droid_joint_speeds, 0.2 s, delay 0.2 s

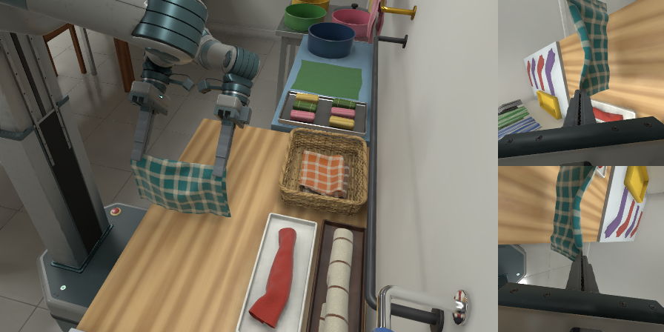R joints 83 3 -130 120 87 -99 122, 350 -177 1010, 0 -72 -69, 0 -69 72, 2. L joints 36 6 -49 91 59 -72 -127, 553 -176 1011, 0 -72 -69, 0 69 -72, 2. Torso joints 928. Base. Camera 766 -798 1616, -17 73 -67, 97 25 3

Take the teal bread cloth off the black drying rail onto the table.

[-0.15, -0.04, -0.08, -0.17, -0.17, 0.08, -0.04, 1.00, -0.10, 0.00, 0.00, -0.14, -0.07, 0.08, -0.17, 1.00, 0.003, 0.000, 0.000, 0.00]
